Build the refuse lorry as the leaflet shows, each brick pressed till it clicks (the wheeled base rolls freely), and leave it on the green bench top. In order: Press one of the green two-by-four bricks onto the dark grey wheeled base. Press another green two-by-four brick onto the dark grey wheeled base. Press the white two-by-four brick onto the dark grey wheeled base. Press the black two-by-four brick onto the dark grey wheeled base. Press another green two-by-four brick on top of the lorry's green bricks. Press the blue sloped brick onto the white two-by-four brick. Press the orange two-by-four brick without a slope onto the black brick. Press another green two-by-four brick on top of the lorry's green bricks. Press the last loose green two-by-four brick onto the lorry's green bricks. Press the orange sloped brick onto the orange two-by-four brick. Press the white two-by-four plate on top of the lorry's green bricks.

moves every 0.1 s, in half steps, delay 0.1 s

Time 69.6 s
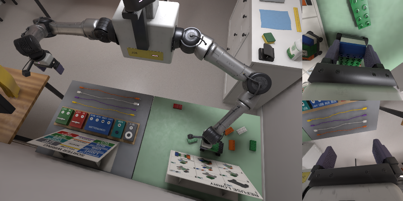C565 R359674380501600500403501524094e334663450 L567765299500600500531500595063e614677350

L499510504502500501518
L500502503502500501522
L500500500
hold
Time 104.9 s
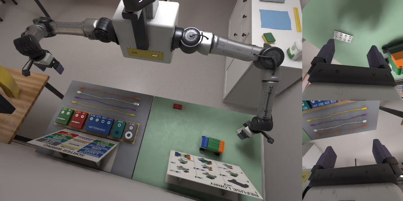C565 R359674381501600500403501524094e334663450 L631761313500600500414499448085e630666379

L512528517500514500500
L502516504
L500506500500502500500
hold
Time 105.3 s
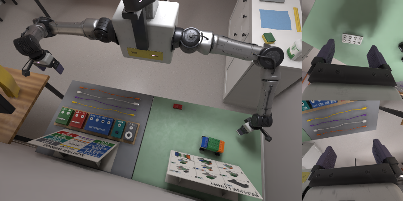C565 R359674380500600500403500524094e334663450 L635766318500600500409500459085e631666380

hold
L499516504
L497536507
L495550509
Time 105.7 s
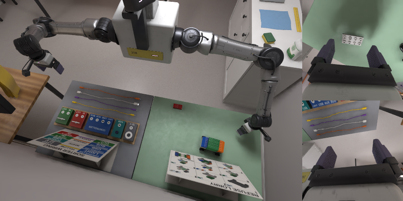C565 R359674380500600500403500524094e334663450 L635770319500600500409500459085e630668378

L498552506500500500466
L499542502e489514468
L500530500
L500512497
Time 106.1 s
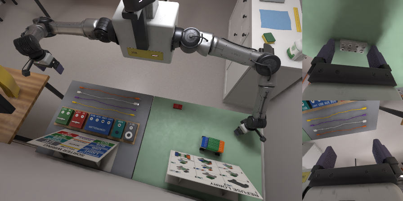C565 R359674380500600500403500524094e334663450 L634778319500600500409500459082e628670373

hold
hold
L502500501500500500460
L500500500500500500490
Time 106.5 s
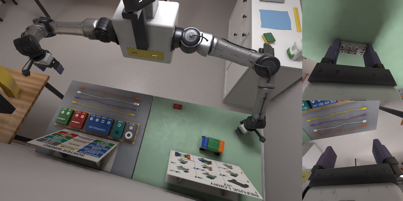C565 R359674380500600500403500524094e334663450 L634779320500600500409500460063e628671372

L500500500500500500490
L500500500500500500490
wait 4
L500482500
L498460499500498500500
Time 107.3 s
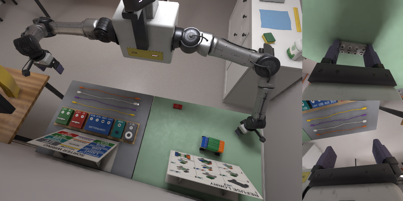C565 R359674380500600500403500524094e334663450 L634779320500600500409500460063e628671372

L491434495500488500500
L479420488500478500500
L457418481500470500500
L437426473500466500500
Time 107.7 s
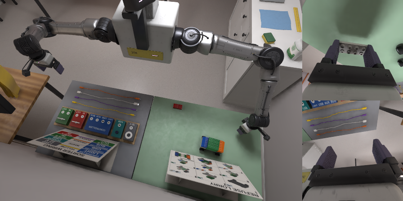C565 R359674380500600500403500524094e334663450 L631765318500600500413500450063e631667380

L421440465500464500500
L413454458500464500500
L404464456502464501500
L403472455502464501500
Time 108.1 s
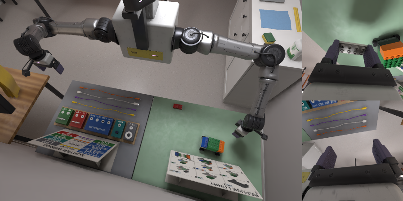C565 R359674380500600500403500524094e334663450 L613753310500600500431500428063e630665378

L403476455500464500500
L404478456500464500500
L405480459499464502500
L412482460499466502500
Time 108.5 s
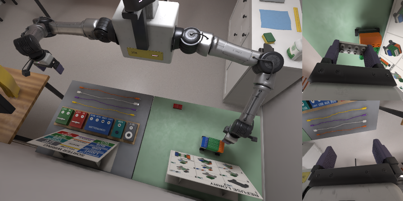C565 R359674380500600500403500524094e334663450 L593748301500600500451500413063e626667368

L422486466500472500500e471500443
L437492470500478500500
L461504481500484500500
L481514492500490500500
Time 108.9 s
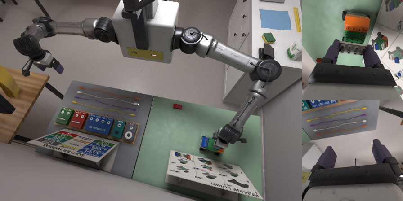C565 R358674380500600500403500524094e334663450 L580747295500600500467500406063e621667358

L494516501
L497512500
hold
hold
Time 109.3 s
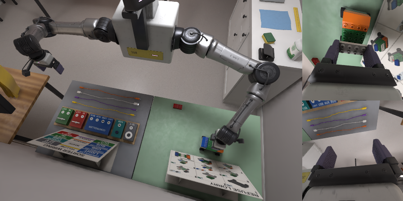C565 R359674380500600500403500524094e334663450 L579749295500600500468500405063e620668357

hold
L502508501
L500518500
L500524500
L500524500
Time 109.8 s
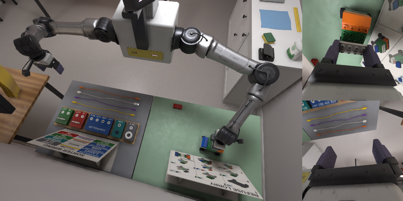C565 R359674380500600500403500524094e334663450 L579752295500600500468500405063e619669356

L500520500
L500516500
L500512500
L500512500
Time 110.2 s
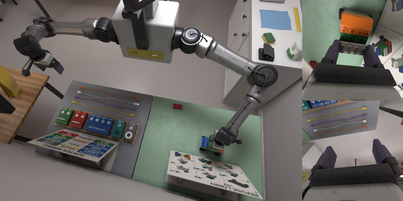C565 R359674380500600500403500524094e334663450 L579755295500600500468500405063e619670355

L499512502
L499514504
L498520506500500500500
L497526507
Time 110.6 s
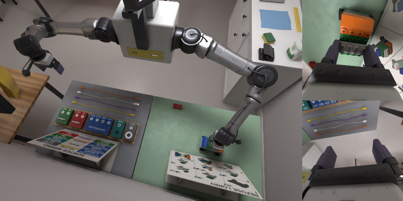C565 R359674380501600500403501524094e334663450 L579756295500600500469500405063e619671355

hold
hold
hold
L500510503500500500517
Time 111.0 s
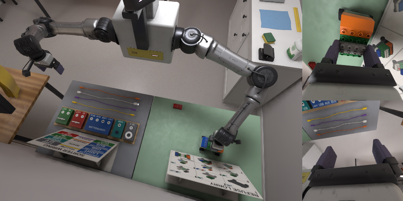C565 R359674380501600500403501524094e334663450 L579757295500600500469500405063e618671355

L502504501500500500521
L503502500
hold
hold
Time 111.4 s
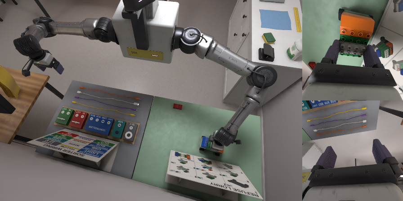C565 R359674380500600500403500524094e334663450 L579757295500600500469500405071e618671355

hold
hold
L500496500
L500478500
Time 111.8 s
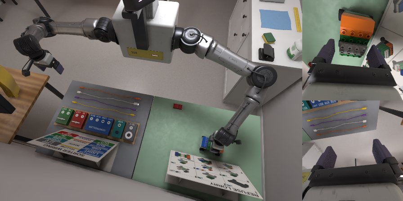C565 R359674380500600500403500524094e334663450 L579757295500600500469500405084e619671355

L504458501
L527440504
L552432509
L574434513
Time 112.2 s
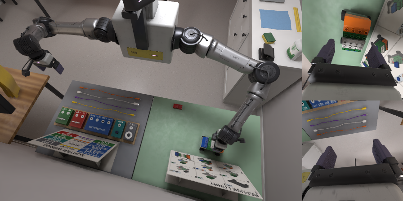C565 R358674380500600500403500524094e334663450 L584746296500600499469499405084e623667361

L581440517
L576450515
L562460512
L544474509
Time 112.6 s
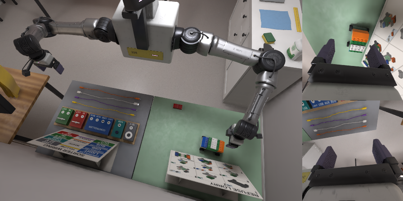C565 R359674380501600500403501524094e334663450 L599735299500600499469499405084e628664372

L529482505
L513492503
hold
L500500500
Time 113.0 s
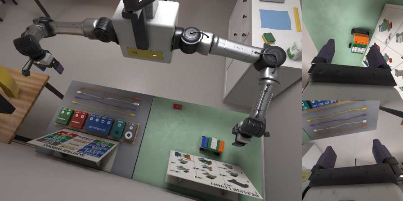C565 R359674380500600500403500524094e334663450 L603733300500600499469499405084e629664374

hold
hold
hold
hold
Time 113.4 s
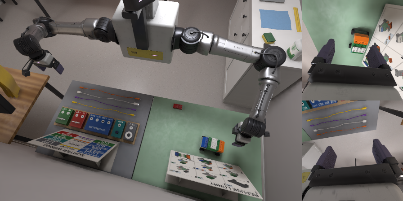C565 R359674380500600500403500524094e334663450 L603733300500600500469500405084e629664374

hold
hold
